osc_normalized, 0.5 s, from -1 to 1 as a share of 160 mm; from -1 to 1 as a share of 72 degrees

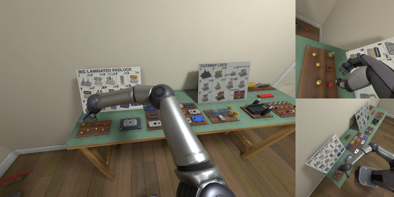R 612 21 71, 0 3 -100, 94 34 0, 16, tips 13 25 104, 20 54 105, 5 54 105, -8 34 55. Base. Head -32 40. Camera 123 -46 543, 65 -41 -64, -53 -85 0

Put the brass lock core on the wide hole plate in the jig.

[0.154, 0.296, -0.044, -0.017, 0.009, -0.114, 0.60, 0.000, 0.000, 0.000, 0.000, 0.000, 0.000, 0.000, 0.000, 0.000, 0.000, 0.000, 0.000, 0.000, 0.000, 0.000, 0.000, 0.000]
